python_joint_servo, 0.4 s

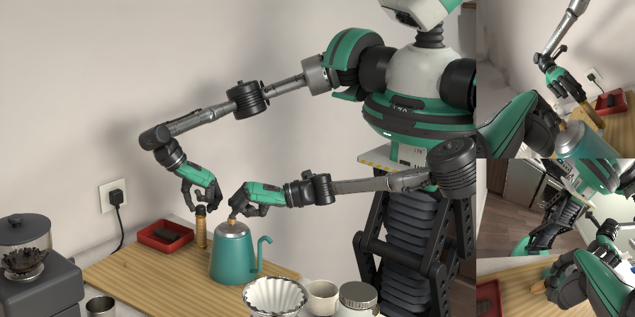R joints 61 44 -58 58 96 -112 -126, 453 -330 162, 0 -1 -100, -77 63 0, 26, tips 15 26 124, 24 67 126, 6 67 125, -10 40 66, -22 39 59. L joints 75 9 -112 94 -24 -42 109, 440 -219 172, 44 -48 -76, -51 56 -65, 0, tips 21 -44 80, 17 -51 125, 6 -44 75, -10 -40 66, -22 -39 60. Torso joints 459. Base. Camera 1292 697 811, -64 -68 -37, -72 69 -1
right.servo_j([1.072, 0.771, -1.021, 1.016, 1.676, -1.958, -2.207])
right.gripper.move(0.026)
right.move_thumb(0.015, 0.026, 0.124)
right.move_index(0.024, 0.067, 0.126)
right.move_middle(0.006, 0.067, 0.125)
right.move_ring(-0.010, 0.040, 0.066)
right.move_little(-0.022, 0.039, 0.059)
left.servo_j([1.301, 0.166, -1.951, 1.635, -0.421, -0.738, 1.910])
left.gripper.move(0.000)
left.move_thumb(0.021, -0.044, 0.080)
left.move_index(0.017, -0.051, 0.125)
left.move_middle(0.006, -0.044, 0.075)
left.move_ring(-0.010, -0.040, 0.066)
left.move_little(-0.022, -0.039, 0.060)
torso.move(0.459)
base.move(0.000, 0.000, 0.000)

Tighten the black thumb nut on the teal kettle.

right.servo_j([1.060, 0.780, -1.000, 1.013, 1.691, -1.930, -2.148])
right.gripper.move(0.004)
right.move_thumb(0.017, 0.048, 0.118)
right.move_index(0.022, 0.055, 0.123)
right.move_middle(0.005, 0.057, 0.121)
right.move_ring(-0.010, 0.040, 0.063)
right.move_little(-0.021, 0.039, 0.057)
left.servo_j([1.294, 0.161, -1.958, 1.621, -0.421, -0.731, 1.911])
left.move_thumb(0.021, -0.045, 0.080)
left.move_index(0.018, -0.047, 0.123)
left.move_middle(0.006, -0.043, 0.075)
left.move_ring(-0.010, -0.040, 0.067)
left.move_little(-0.022, -0.039, 0.059)
